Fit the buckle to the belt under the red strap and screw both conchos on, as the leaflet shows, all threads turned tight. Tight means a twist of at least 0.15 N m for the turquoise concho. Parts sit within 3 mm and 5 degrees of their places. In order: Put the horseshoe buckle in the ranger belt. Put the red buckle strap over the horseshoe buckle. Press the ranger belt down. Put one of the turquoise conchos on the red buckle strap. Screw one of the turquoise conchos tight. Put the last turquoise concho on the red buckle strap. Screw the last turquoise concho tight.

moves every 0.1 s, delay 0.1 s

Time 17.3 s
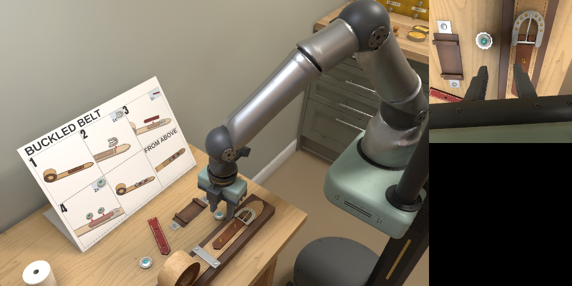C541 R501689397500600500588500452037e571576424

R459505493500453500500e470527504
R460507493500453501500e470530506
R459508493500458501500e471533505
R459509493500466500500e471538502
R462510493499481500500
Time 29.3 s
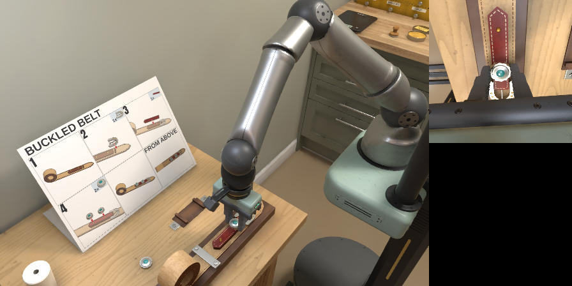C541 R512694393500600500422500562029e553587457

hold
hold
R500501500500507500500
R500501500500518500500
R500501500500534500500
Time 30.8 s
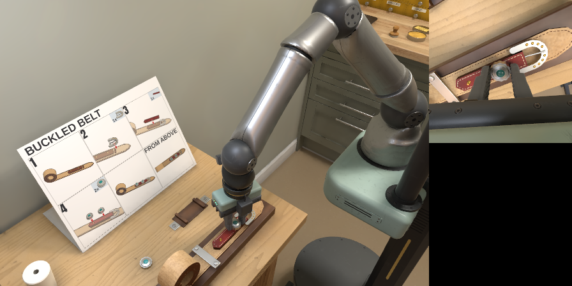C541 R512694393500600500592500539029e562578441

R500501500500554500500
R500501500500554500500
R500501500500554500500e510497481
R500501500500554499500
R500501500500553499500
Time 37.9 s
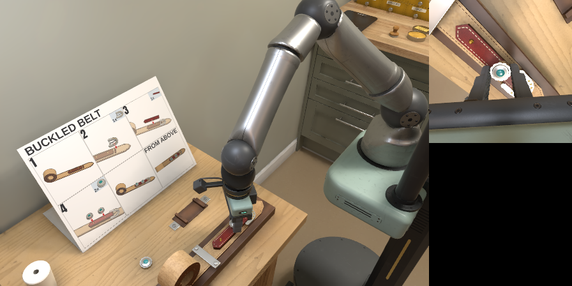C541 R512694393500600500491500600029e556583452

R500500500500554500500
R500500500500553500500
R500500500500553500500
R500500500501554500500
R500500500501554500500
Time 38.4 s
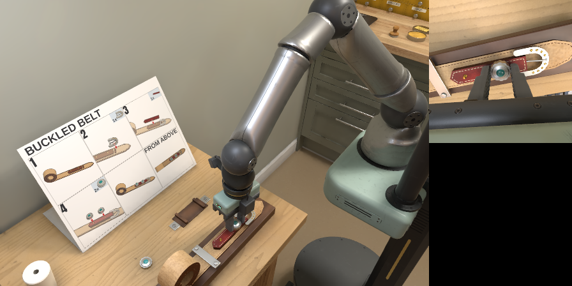C541 R512694393500600500581500558029e561579443

R500500501500554500500e511495481
R500500501500554500500
R500500501501554500500
R500500500501554500500
R500500500500554500500
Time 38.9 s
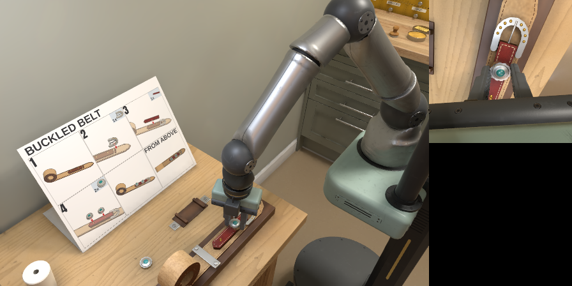C541 R512694393500600500591500458029e567576434

R500500500500553500500
R500500500500553500500
R500500500500554500500
R501500500500554500500
R501500500500554500500
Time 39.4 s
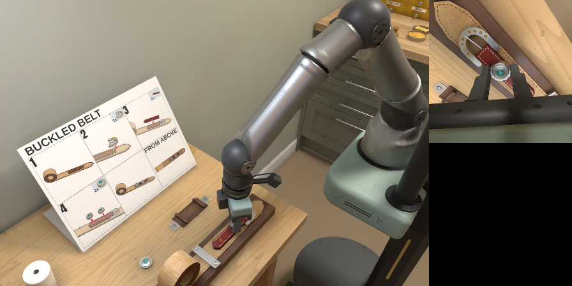C541 R511694393500600500509500400029e571576425

R501500500500554500500
R501500500500553500500
R500500500500553500500e509502482
R500500500500554500500
R500500500500554500500
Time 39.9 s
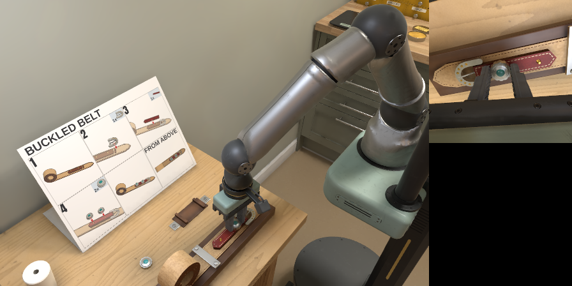C541 R512694393500600500418500442029e576576417

R500500500500553500500
R500500500500553500500
R500500500500554500500
R500500500500554500500
R500500500500550500500
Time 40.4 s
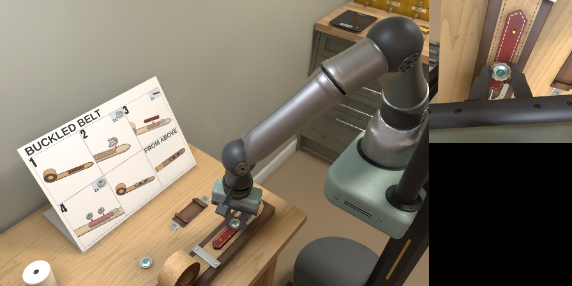C541 R512694393500600500409500542029e581578408

R500500500500531500500
hold
hold
hold
R500500500500500500510
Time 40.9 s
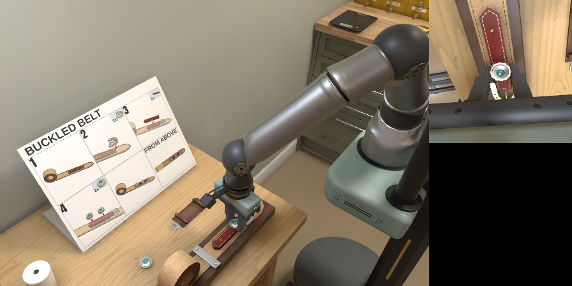C541 R512694393500600500431500573029e583580404

hold
hold
hold
R500500500500487500500
R500500500500465500500e496497508
R500500500500451500500
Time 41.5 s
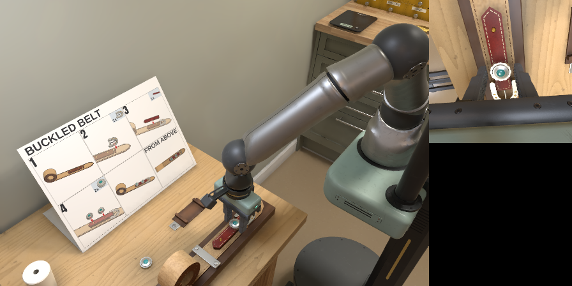C541 R512694393500600500425500567039e582580404

R500500500500447500500
R500499500500446500500
R500500500500446500500
R500500500500446500500
R500500500500447500500
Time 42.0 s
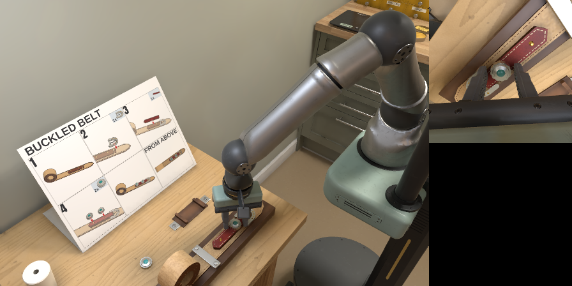C541 R512694393500600500404500472039e578577413

R500500500500447500500
R500500500500446500500
R500500500500446500500
R500500500500446500500
R500500500500447500500
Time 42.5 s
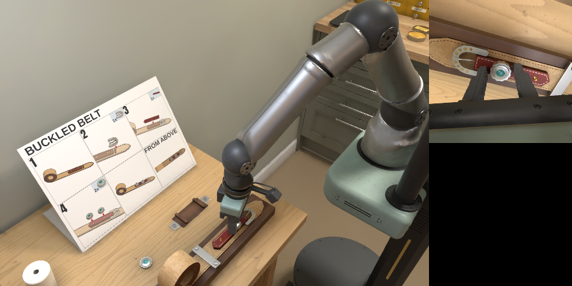C541 R512694393500600500476500403039e573576422

R500500500500447500500
R500500500500446500500e493501512
R500500501500446500500
R500500500501446500500
R500500500501447500500
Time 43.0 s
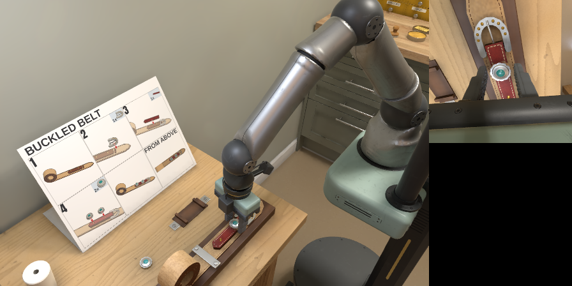C541 R512694393500600500572500431039e569576430

R500500500500447500500
R500500500500446500500
R500500500500446500500
R500500500500447499500
R500500501500447499500
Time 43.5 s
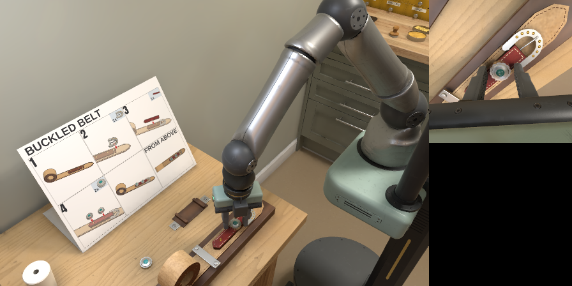C541 R512694393500600500596500528039e564577439

R499500500500446500500
R500500500500446500500
R500500500500446500500
R500501500499446500500e492507514
R500501500499447500500
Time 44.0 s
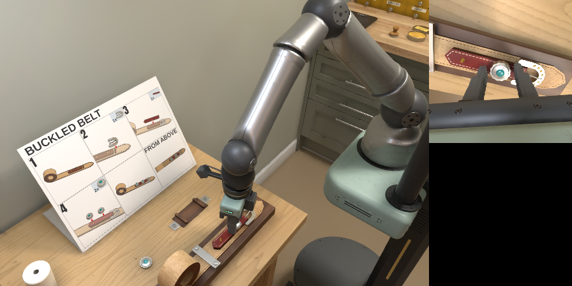C541 R512694393500600501524499597039e558581448

R501500500500447500500
R500500500500446500500
R500500500500459500500
R500500500500481500500
hold
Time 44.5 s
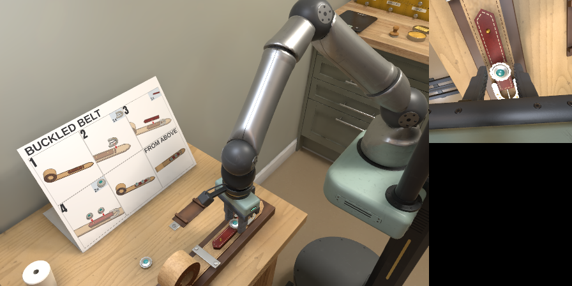C541 R512694393500600500434500575039e553586456

hold
R500500500500501500461
hold
hold
hold
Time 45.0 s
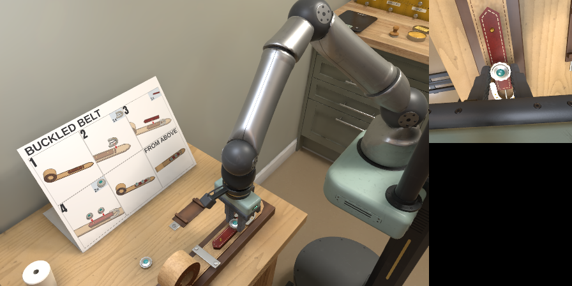C541 R512694393500600500431500573029e553586457

R500500500500512500500
R500500500500534500500
R500500500500550500500
R500500500500554500500
R500500500500554500500
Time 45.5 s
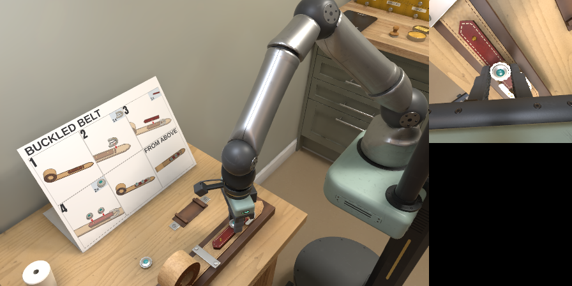C541 R512694393500600500481500598029e556584453

R500500500500553500500
R500500500500554500500
R500500500500554500500
R500500500501554500500
R500500501501554500500
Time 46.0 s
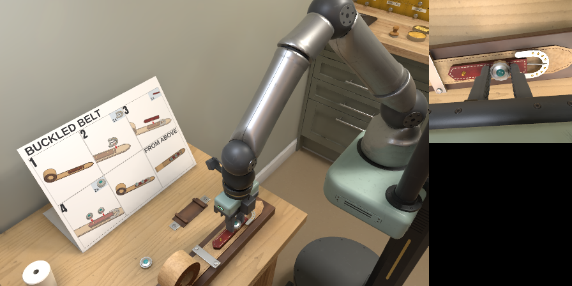C541 R512694393500600500575500566029e561579444

R500500501500554500500
R500500501500553500500
R500500501500553500500
R500500501501554500500
R500500501501554500500e510497481
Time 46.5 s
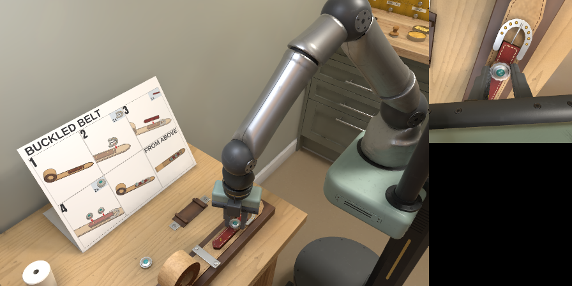C541 R512694393500600500595500468029e566577435

R500500501500554500500
R501500501500554500500
R501500500500553499500
R501500500500553499500
R501500500500554500500
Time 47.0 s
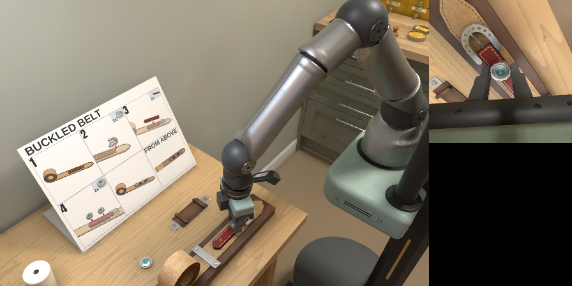C541 R511694393500600500520500402029e571576426

R501500500500554500500
R501500500500553500500
R501499500500554500500e510502481
R501499500500554500500
R501499500500553500500
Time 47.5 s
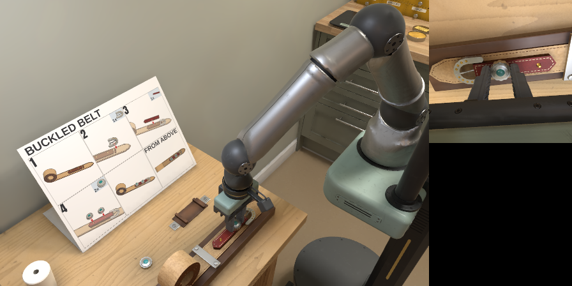C541 R511694393500600500424500434029e576576417

R500499500500553500500
R500499500500554500500
R500499500500554500500
R500499500500554500500
R500499500500554500500
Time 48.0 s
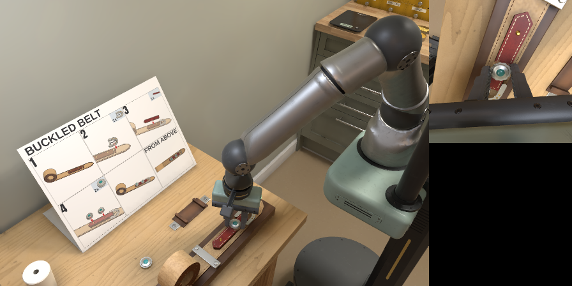C541 R512694393500600500405500532029e580578408

R500499500500541500500
R500499500500519500500
hold
hold
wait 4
R500498500
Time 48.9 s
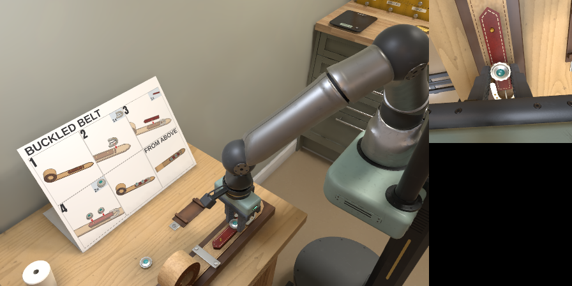C541 R512694393500600500431500572029e583580403

hold
hold
R500498500500500500510
hold
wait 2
R500501500500487500500
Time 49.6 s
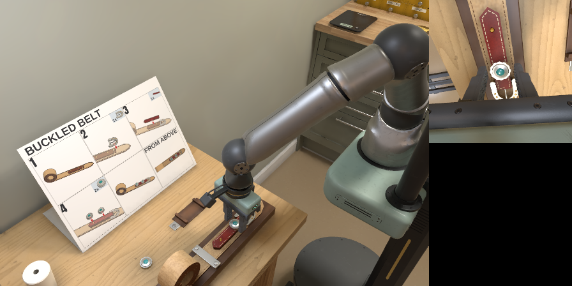C541 R512694393500600500431500573039e583580404

R500501500500465500500
R500500501500451500500
R500499500500447500500e493495514
R500500500500446500500
R500500499500446500500
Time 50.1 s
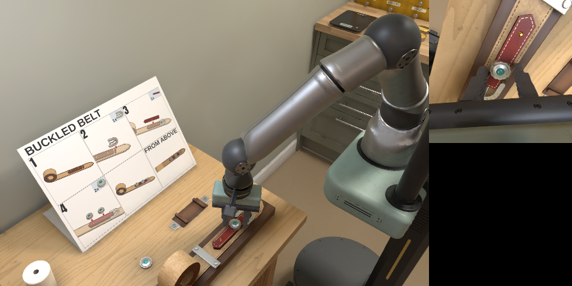C541 R512694393500600500400500504039e580578409

R500500500500447500500
R500500500500446500500
R500500500500446500500
R500499500500447500500
R500500500500447500500
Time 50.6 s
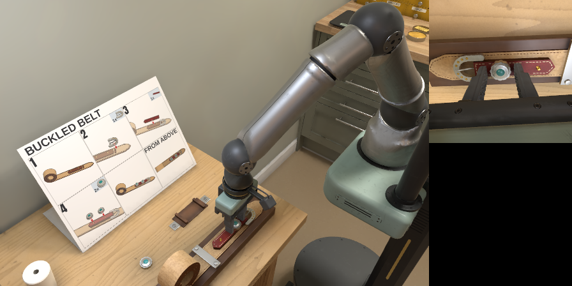C541 R512694393500600500447500415039e575576418

R500500500500446500500
R500500500500446499500
R500500500500447500500
R500500501500447500500e494501512
R500500501500446500500
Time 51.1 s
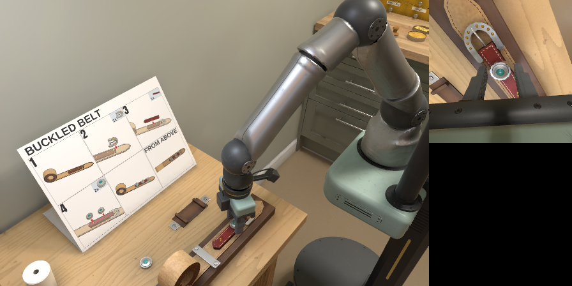C541 R512694393500600500546500411039e570575427

R500500500500446500500
R500500500500446500500
R500500500500446500500
R500500500500446500500
R500500500500447500500
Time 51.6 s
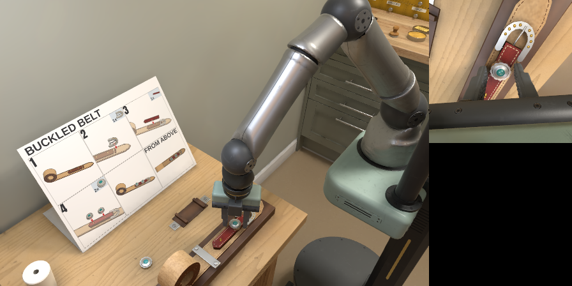C541 R512694393500600500600500497039e566577436

R500500500500447500500
R500500500500446500500
R500500500500446500500
R500501500500447500500
R500501500500447500500
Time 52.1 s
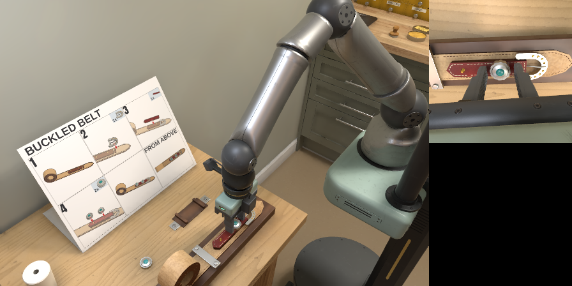C541 R512694393500600500553500585039e560579445

R500500500500446500500
R500500500499446500500e492507515
R500500500499446500500
R500500500500447500500
R500500500500459500500
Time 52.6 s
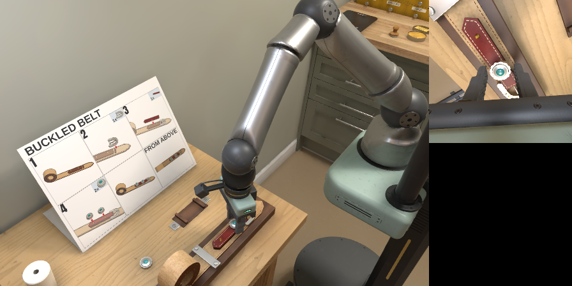C541 R512694393500600500453500588039e555584454

R500500500500481500500
hold
R500500500500500500500
R500500500500500500461
hold
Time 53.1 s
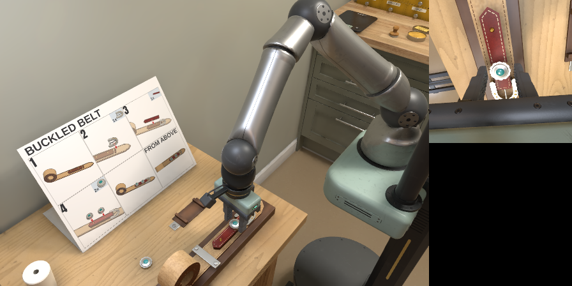C541 R512694393500600500431500572039e553586457

hold
hold
R500500500500513500500
R500500500500535500500
R500500500500549500500
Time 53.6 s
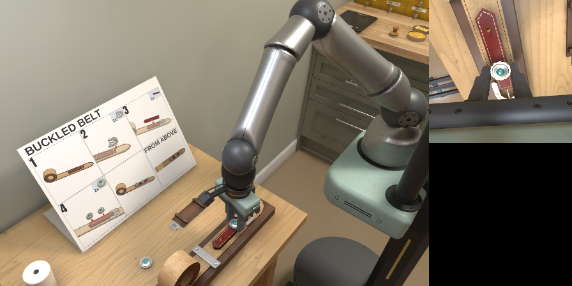C541 R512694393500600500443500582029e554586456

R499500500500553500500
R499500500500554500500
R499500500500554500500
R499500500500554500500
R500500501501554500500
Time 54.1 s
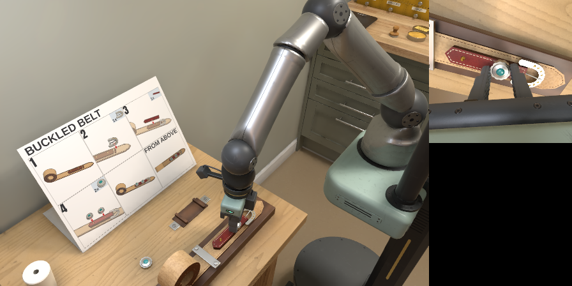C541 R512694393500600500542500591029e559581448

R500500501501554500500
R500500501501554500500
R500500501501554500500
R500500501500554500500
R500500501500554500500
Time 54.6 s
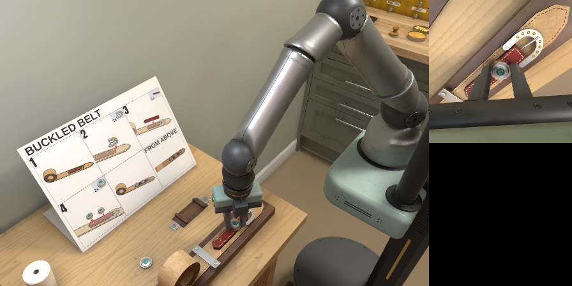C541 R512694393500600500600500509029e564577439

R500500501501553500500e510497481
R500500501501553499500
R500500501500554499500
R500500501500554500500
R501500501500554500500
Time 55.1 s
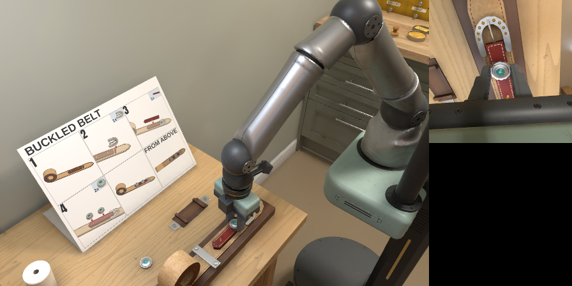C541 R511694393500600500558500418029e569576430

R501500501500553500500
R501500500500553500500
R501500500500554499500
R501500500500554499500
R501500500500554500500e510502481
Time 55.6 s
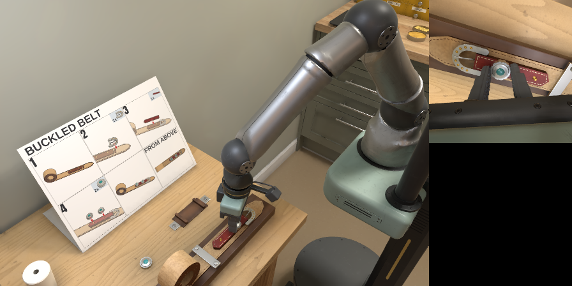C541 R511694393500600499458500409029e573576422

R501500500501554500500
R500500500501553500500
R500500500500553500500
R500500500500553500500
R500500500500554500500
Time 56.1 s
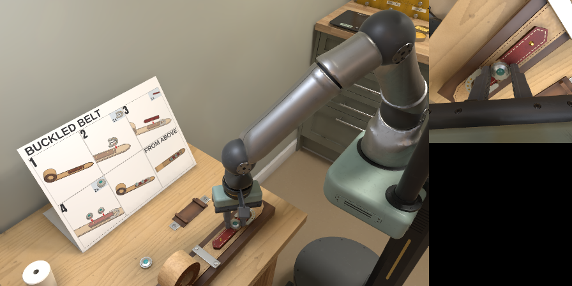C541 R512694393500600500400500491029e578577412

R500500500500554500500
R500500500500553500500
R500500500500546500500
R500500500500532500500
R500500500500518500500
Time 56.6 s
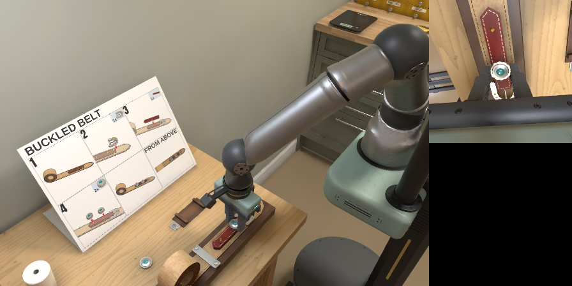C541 R512694393500600500434500575029e583580404

R500500500500508500500
hold
hold
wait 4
R500501500500507500500
R500501500500511500500
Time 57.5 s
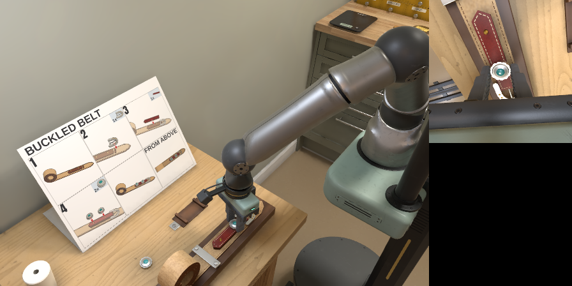C541 R512694393500600500443500582029e583581402

R500501500500508500500
hold
hold
R500500500500501500511
hold
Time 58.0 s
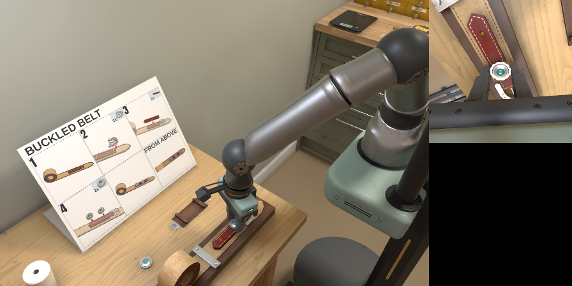C541 R512694393500600500451500587029e584581401

hold
hold
R500499500
R500492500
R499484500500497500503e506495501
R493482497501482499500
